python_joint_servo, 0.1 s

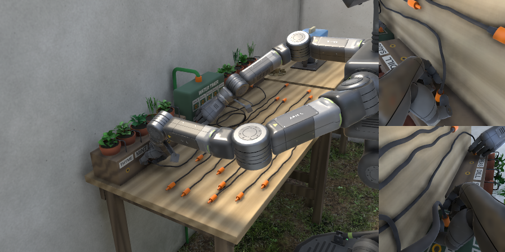R joints 98 4 -116 67 77 -20 -29, 644 101 826, 67 -4 -74, -5 99 -9, 14, tips 17 27 107, 17 68 108, 6 44 71, -10 40 65, -22 39 59. L joints 73 56 -66 63 96 -57 -117, 645 444 831, 67 28 -69, 6 91 42, 14, tips 17 -27 107, 17 -67 108, 7 -44 74, -10 -39 64, -22 -39 59. Torso joints 227. Base. Camera -145 1270 1524, 53 -72 -44, -82 -56 -6
right.servo_j([1.707, 0.070, -2.024, 1.162, 1.344, -0.346, -0.507])
right.gripper.move(0.014)
right.move_thumb(0.017, 0.027, 0.107)
right.move_index(0.017, 0.068, 0.108)
right.move_middle(0.006, 0.044, 0.071)
right.move_ring(-0.010, 0.040, 0.065)
right.move_little(-0.022, 0.039, 0.059)
left.servo_j([1.279, 0.973, -1.155, 1.098, 1.679, -0.997, -2.037])
left.gripper.move(0.014)
left.move_thumb(0.017, -0.027, 0.107)
left.move_index(0.017, -0.067, 0.108)
left.move_middle(0.007, -0.044, 0.074)
left.move_ring(-0.010, -0.039, 0.064)
left.move_little(-0.022, -0.039, 0.059)
torso.move(0.227)
base.move(0.000, 0.000, 0.000)

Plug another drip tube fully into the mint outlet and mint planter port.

right.servo_j([1.746, 0.096, -2.012, 1.234, 1.294, -0.377, -0.435])
right.gripper.move(0.013)
right.move_thumb(0.017, 0.028, 0.107)
right.move_index(0.017, 0.066, 0.108)
right.move_middle(0.007, 0.044, 0.074)
right.move_ring(-0.010, 0.040, 0.066)
right.move_little(-0.021, 0.040, 0.059)
left.servo_j([1.290, 1.006, -1.151, 1.151, 1.673, -1.016, -2.005])
left.gripper.move(0.012)
left.move_thumb(0.017, -0.028, 0.107)
left.move_index(0.017, -0.065, 0.108)
left.move_ring(-0.010, -0.040, 0.066)
left.move_little(-0.021, -0.039, 0.059)
base.move(0.000, 0.000, 0.002)
